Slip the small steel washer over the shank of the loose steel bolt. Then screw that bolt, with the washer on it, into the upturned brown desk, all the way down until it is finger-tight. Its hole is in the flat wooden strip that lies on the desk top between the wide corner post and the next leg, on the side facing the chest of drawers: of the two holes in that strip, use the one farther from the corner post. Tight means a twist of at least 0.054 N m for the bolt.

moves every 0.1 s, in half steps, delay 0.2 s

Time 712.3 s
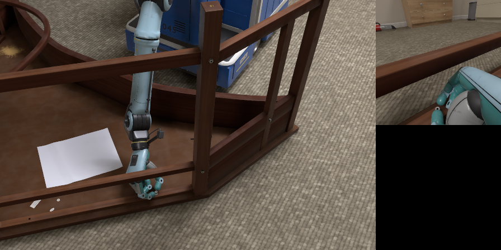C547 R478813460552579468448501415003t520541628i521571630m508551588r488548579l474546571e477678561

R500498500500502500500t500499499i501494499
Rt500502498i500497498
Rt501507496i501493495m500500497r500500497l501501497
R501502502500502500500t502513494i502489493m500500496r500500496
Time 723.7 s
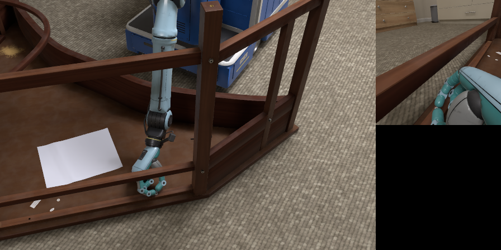C547 R478813460534579449417501445000t520544628i524566631m508552576r488549569l474549562e488675562

R506500498501570502500i500487491r500502499l500501499
R506500498501572502500
R506498498501570502500
R506498498501562502500
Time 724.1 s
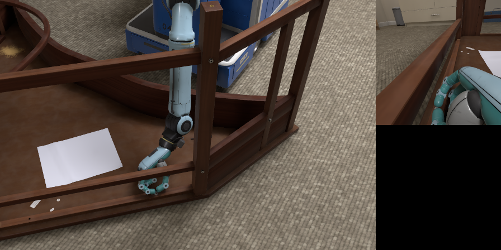C547 R478813460513579441402501480000t520544628i526565631m508553575r488550567l474550561e499674556

R504500499501542502500
hold
Rt505514493
hold
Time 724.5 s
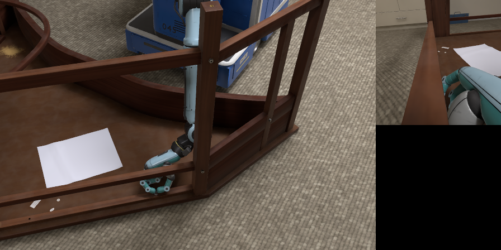C547 R478813461493580440401500512000t520544628i527565631m508553575r488551567l474550560e509679554

R499500498
Rt504513494
Rt502506497i498494496
Rt500499500i500500501
R499500498500498500500i500501500
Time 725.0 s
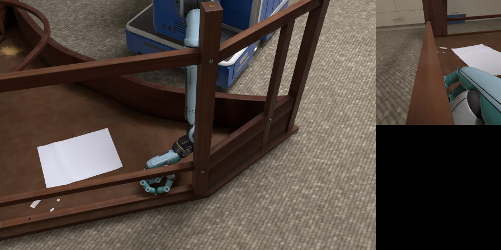C547 R478813461492580440401500513000t520544628i527565631m508553575r488551567l474550560e509680554

R499500498t500499500
R496500498500480500500t500498500i501502500
R493498498500458500500t500497500i500504500m500499502r500499502l500499502
R492498499500436500500t501496500i499506500m500499505r500498503e444468514
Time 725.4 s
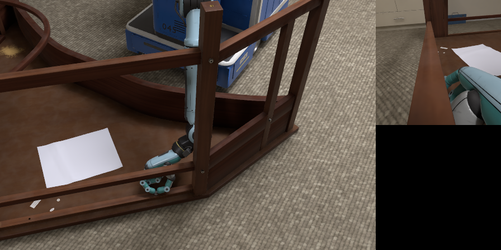C547 R478813460492580440401500513000t520543628i527565631m508553575r488551567l474550560e509680554

R494500499500430500500
R496500501499432498500t500499500i498502500m500500505r500499505l500500502
R497500500500436497500t500501500i497500500m500499506r500499505l501497504
R497500500500440497500t500502500i498500499m499499506r500499505l501498504
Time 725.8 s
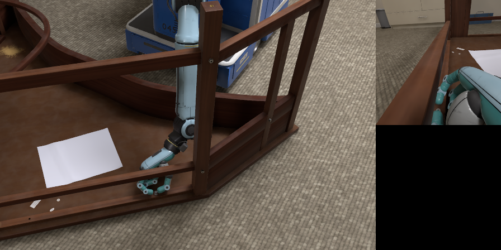C547 R478813460509580441401499483005t521539628i526571631m508552579r488549569l474549562e502675556

R497500500500440500500i497500499m499500505r500500505l501500502
R494500499500442500500r500500502l501500502e441516535
R494500499499444498500m500500502r500500503l500500502e440510515
R493498498499444498500
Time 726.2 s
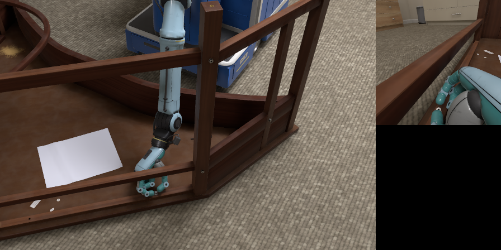C547 R478813459530580448413500450003t521540628i523571630m507551586r488548576l474547566e492676561

R497500500500446497500m500500501l500500502
R496500498502448499500
R497500500502462499500l501500502
hold
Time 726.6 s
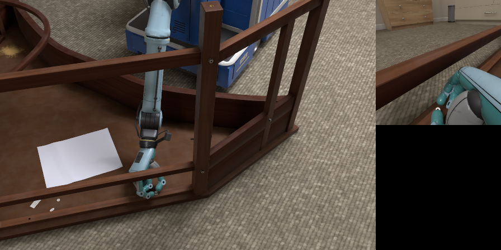C547 R478813460545580460434499425003t521541628i522571630m507551588r488548578l474547569e482677563

R500498503499492498500
hold
hold
hold
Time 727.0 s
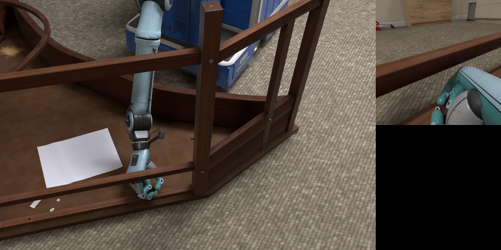C547 R478813460551580469447500415003t521541628i522572630m507551588r488548579l475547570e477678561

Rt500503500i500497500
R499500498t500505500i500495500
Ri500495500
Rt500504500i501495500
R500500500500502500500t500499500i501495500
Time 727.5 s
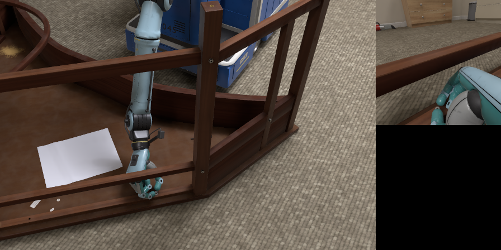C547 R478813460551580468447500415000t521543628i522569630m507551588r488548579l475547571e477678561

Rt500499499i500497499
R502500499t500505497i500496497m500500499r500500499l500500499
R503500500500504500500t501510494i502492494m500500496r500500496l500500497
R501500502500520500500t502514493i503488492
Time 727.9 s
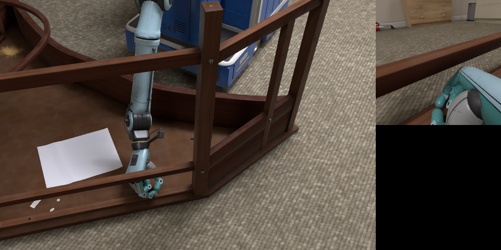C547 R478813460551580468447500415000t521543629i522565631m507551588r488548579l475547571e477678561

R501500502500538500500m500500496r500500496l501501497
R504498502500550500500i500487492m500500496r500500497l501501497
R506498501500554500500m500500496r500500497l501501497e559494507
R506498501500554500500m500500496r500500497l500500497e558490492
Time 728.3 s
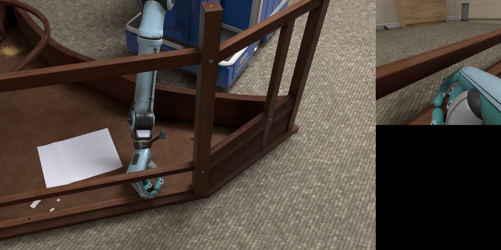C547 R478813460548580463439500421000t521544628i528565630m507552584r488548575l475547567e480677563

R504498499500556500500m500500496r500501497l500500497
R504498499501560502500t504513494m500500496r500501497
R504498499501562502500m500501497r500501497l500501498
R504498499500566503500
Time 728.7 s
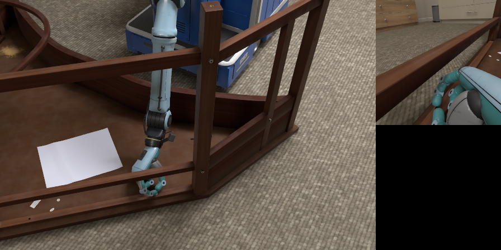C547 R478813460535579450418501443000t519545627i529564630m507552578r489548571l475548563e489676563

R504498499500570503500t505513493i496488491m500502499r499501498l500501499
R504498499501572502500
R504500502501572502500
R506504508503558500500t506515492i501489492r500502499
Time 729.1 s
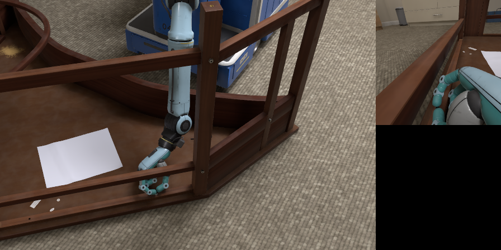C547 R478813460515579441403501477000t519544628i527564631m507553575r488549568l474549561e500675557

R505504506
hold
hold
hold
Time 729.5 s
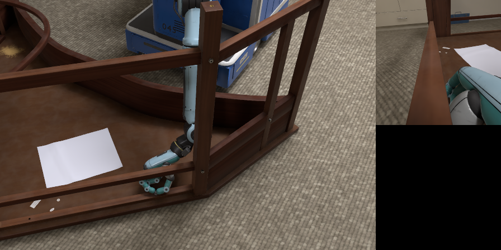C547 R478813460493580440401501512000t523542630i522565629m507554575r488551567l474549561e508679554

Rt500512493i501492496
Rt500504498i501497499
Rt500499500i499500500
R501500502500494500500i500501500
R497500500500474500500t500498500
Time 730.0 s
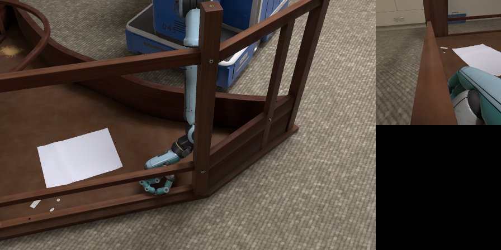C547 R478813460493580440401500513000t524543630i522565629m507554575r488551567l474549561e509680555

R495498497498448501500t500498500i500501499e458472508
R493500498500432500500t500496500i500503500e439474523
R496500501500430500500t498498499i499505500m500498504r500498505l500499502
R496500501502434499500t497500499m500499504r500498504l501498506
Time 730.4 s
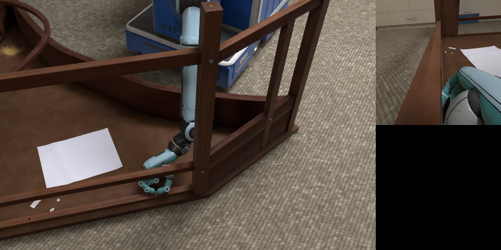C547 R478813460503580440400500495001t524541629i522566629m507554575r488551567l474549561e506677554

R496500501499440498500m500498509r500498508l500498504
R494500499499442498500m500497506
R496500498499444498500t499501500m500500507r500499505l500500502
R494500499500444500500e444516532
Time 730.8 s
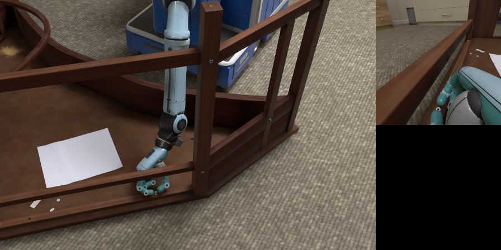C547 R478813460524580445409500459003t521540628i521571629m507551582r488548574l474547566e496676560

R494500499500446500500m500502504r500500503e442506508
R494500499499446498500l500500502e438496483
R496500498500448497500e439494472
R496500498500450497500l500500502
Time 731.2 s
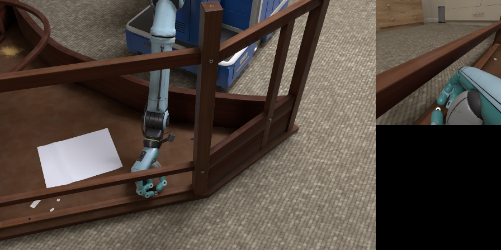C547 R478813460540580456426499432003t521541628i521571629m507552588r488548578l474547568e487678565

R497498500502464499500l501500502
R498498501502478499500
Rl501499501
hold
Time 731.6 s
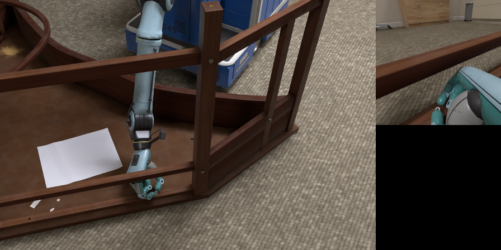C547 R478813460550580468446500416003t521541628i521571629m507552588r488548579l474547570e478678561

R500500500499500498500
R500500500
hold
Rt500503499i500497500
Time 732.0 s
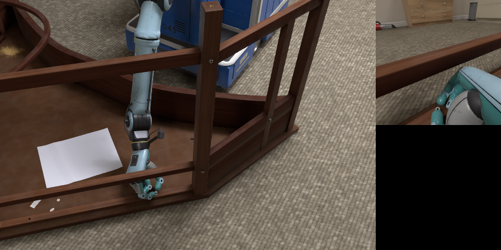C547 R478813460551580469448500415003t521541628i521571629m507552588r488548579l475546571e477677561

Rt500505500i500496501
R500500500500502500500i501495501
Rt500504500i501495500
Rt500498499i501494499
Rt500501498i500497498
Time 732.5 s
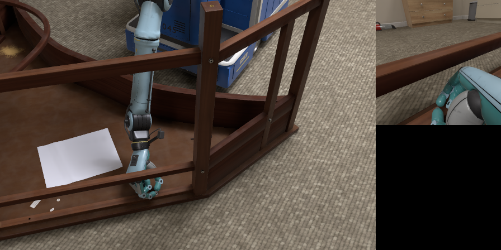C547 R478813460551580469448500415000t521544628i522568630m507552588r488548579l475546571e477677561

R500500500500502500500t501507496i501494496m500500497r500500497l500501498
Rt502513494i502490493m500500496r500500496l501500497
R500500500500510500500t502514493i502488492l501500497
R501500502500526500500t502514493m500500496r500500496l501501497
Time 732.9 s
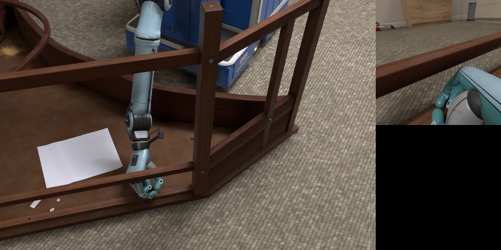C547 R478813460551580468447500415000t521543628i522566630m508552588r488548578l475547570e477677561

R502500503500544500500t501513493i502489493m500500496l501500497
R502500503500552500500t502514493i503488493m500500496r500500497l500500497
R504500502500554500500m500500496r500501497l500500497e558492502
R504500502501554502500i502487492m500500496r500501497e557488485
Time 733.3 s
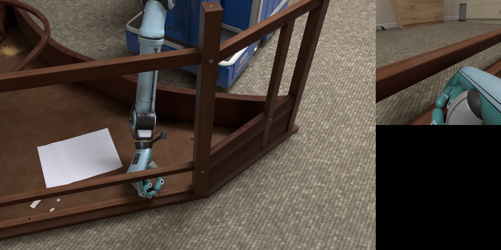C547 R478813460547580462437500422000t521544628i522566630m508552582r489548573l475547566e481677562

R506498501501558502500m500500497r499501497l500501497
R504500502501562502500m500501497r499501497
R505502503501564502500
R505502503501568502500m500501498r500502498l500501499
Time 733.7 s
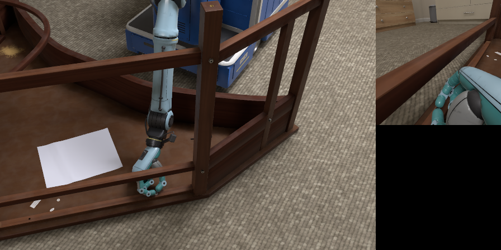C547 R478813460533580449416501446000t520543629i522565630m508552577r489549570l475548563e490675561

R506502501501572502500
R506502501501572502500
R506502501503566500500
R506502501503548500500
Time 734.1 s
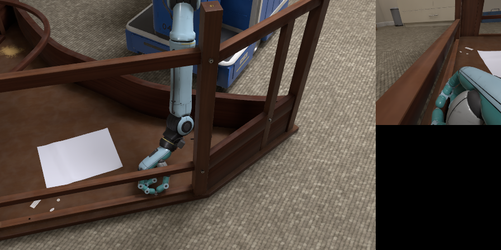C547 R478813460512579440402501482000t520543629i522565630m508554575r488550567l474549561e501675556

hold
hold
hold
R498502501
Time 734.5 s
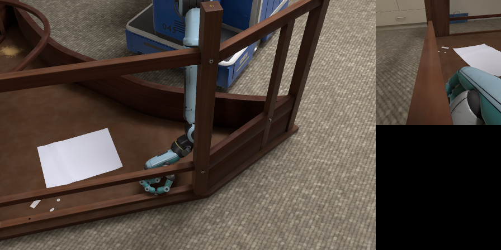C547 R478813460493580440401501512000t520543629i522565630m508554575r488551567l474549561e509679554

hold
Rt501509496i501493497
Rt500501500i500499500
Rt500499500i500501500
R500502500
R497500500500486500500t500498500i500502500
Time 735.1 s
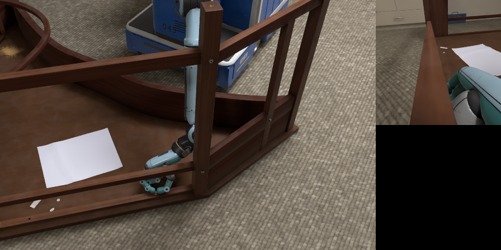C547 R478813460493580441401500513000t520543629i522565630m508554575r488551567l474549561e509679554

R496498498498462501500t500498500i500502500
R493498498500440500500t500497500i499504500m500500501r500499501l500500501e450470512
R494500499500430500500i499504500m500499504r500498503l501498502
R496502501502432499500t500500499m500498508r500498507l501498506
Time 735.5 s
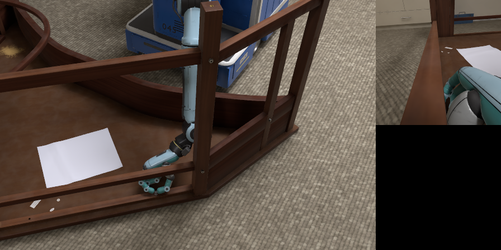C547 R478813460499580440400500501002t520541629i522568630m508554575r488551567l474549561e507678554

R496502501500436500500m500498509l500499505
R496500501499440498500m500500504l500499503
R494500499499442498500m500500503r500500502l500500502
R496498498499442498500m500500503r500500502l501500502
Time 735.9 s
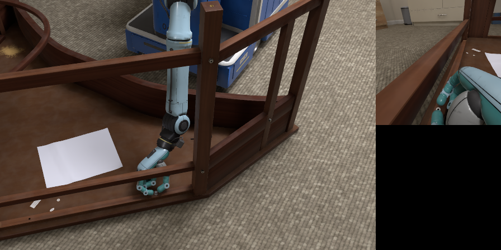C547 R478813460521581445407499463003t520540628i521571630m508551583r488548574l474547566e497675558

R494500499500444500500r500500502l500501503e442512521
R494500499499446498500m500500503r500500502l500500502e441504503
R495500497500446497500m500501502r500500503l500500502
R498500497500446497500
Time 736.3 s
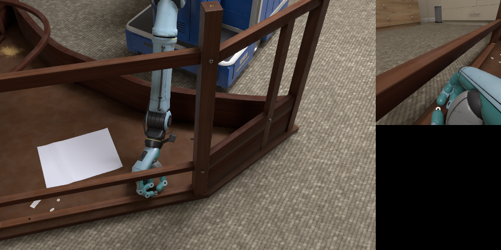C547 R478813460538581455424499435003t520540628i521572630m508551586r488548576l474547569e488678565

R497498500502456499500
R498498501500472500500
hold
R500500500499496498500
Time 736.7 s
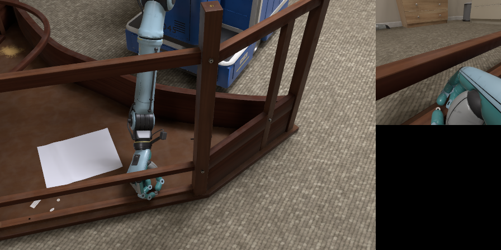C547 R478813460549581467445500416003t520540628i521571630m508552588r488548578l474547571e479678562

hold
hold
Rt500501500i500497499
Rt500505500i501494499
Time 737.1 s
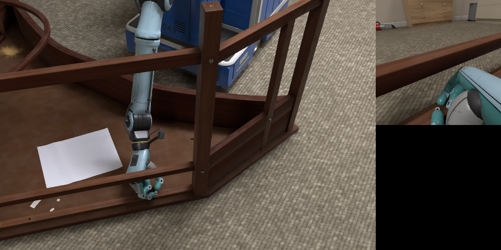C547 R478813460551580469448500415003t520540628i521571630m508552588r488548579l474547571e477678562

R500500500500502500500
Ri500495500
Rt500498500i500495500
R500500500500502500500t501502499i501498499
Rt501507496i501494496m500500497r500500497l501500498
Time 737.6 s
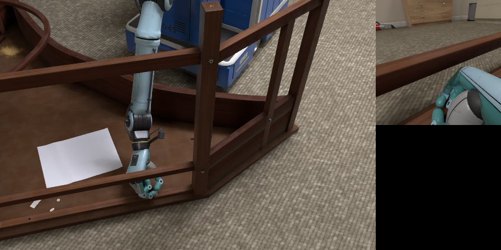C547 R478813460551580468447500415000t520544628i522566630m508552588r488548579l474547571e477678562

R501500502500504500500t502513493i502490493m500500496l501501497
R501500502500520500500i502489492r500500496
R502500503500538500500t502514493i503487492m500500496r500500497l501501497
R502498503500550500500m500500496r500500497l500500497
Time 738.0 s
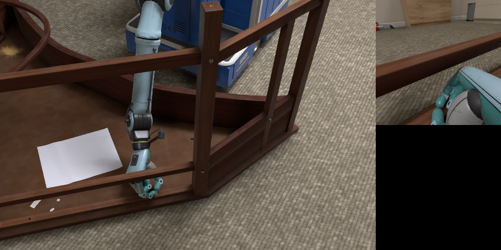C547 R478813460550580468446500416000t520543628i522566630m508552585r488548576l475547569e477678562

R505500503500552500500m500500496r500500497l500500497
R505500503500552500500m500500496r500501497l500500497
R504500502500554500500m500500496r500501497l500501497
R504500502501558502500m500500497r500501497
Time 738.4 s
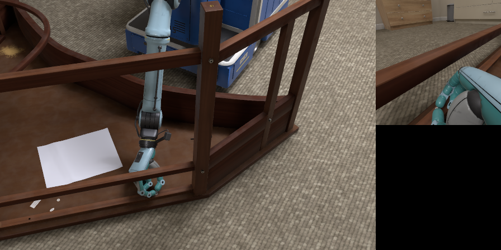C547 R478813460542580457428500431000t520544628i522566630m508552581r489548572l475548565e485678565

R504500502501562502500m500501497r499501497l500501498
R506500501501566502500
R506500501501572502500
R506500501501572502500r500502499
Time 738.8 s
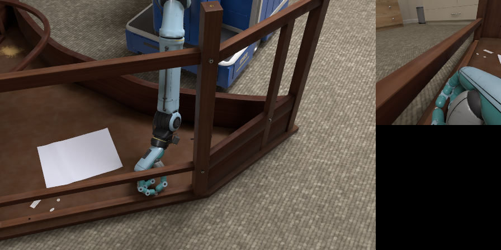C547 R478813460526580445409500458000t520544628i522565630m508552576r488549568l474549562e494676561

R507500499501570502500
R506500501503558500500
R504500499503538500500
hold
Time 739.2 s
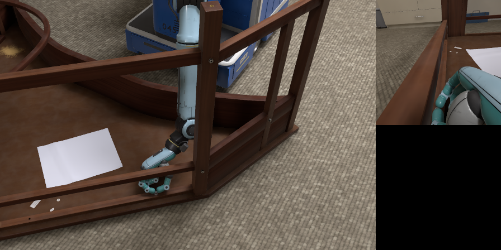C547 R478813460502580440400500497000t520543628i522565630m508553575r488551567l474549561e505677555

R500500500
hold
hold
Rt501508497i501493496
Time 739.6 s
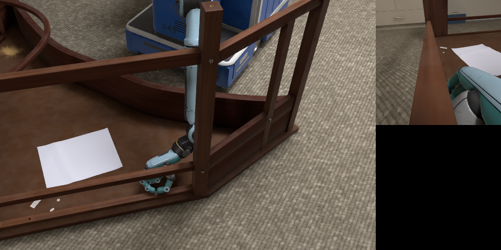C547 R478813460492580441401500513000t520543628i522565630m508553575r488551567l474549561e509680555

R500500500500498500500t500501500i500499500
Rt500499500i500501500
R499500498500494500500
R496500498500474500500t500498500i500502500
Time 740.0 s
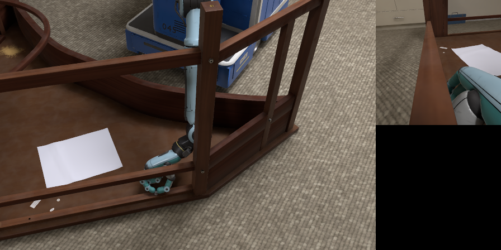C547 R478813460492580441401500513000t520543628i522565630m508553575r488551567l474549561e509680555

R493500498500450500500t500498500i500502500
R493500498500432500500t500497500i499505500m500499505r500497503l500499502e439472520
R494500499499430498500
R496500501499436498500t500498500
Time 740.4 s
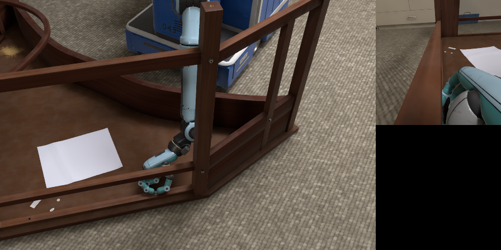C547 R478813460502580441400500496001t520541628i522568630m508553575r488551567l474549561e506678555

R497500502499440498500t501500500m500500505r500499503l500500502
R497500500500444500500t500501500m499500506
R496500498500444500500m499500503r500501505l502497504
R496500498500446500500t500501500m500500503r500501505l501498504e446512528
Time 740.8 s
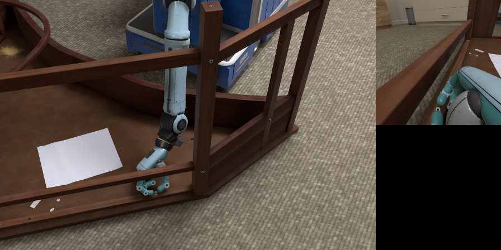C547 R478813460524580445409500459004t521539628i521572630m508552582r488548571l474548564e496676560

R494500499500446497500m500500503r500500505l501499504e444504507
R496498498500448497500l500500502e440494486
R496500498500448497500m500500502l500500502e440496479
R497500500499448498500r500500501l500500502
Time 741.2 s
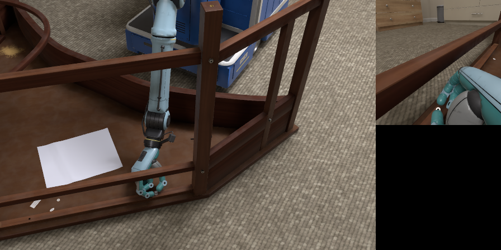C547 R478813460539581456425499433003t520541628i521572630m508552587r488548577l475546569e487678565

R497500500499460498500
R498500501502476499500
hold
R500498500
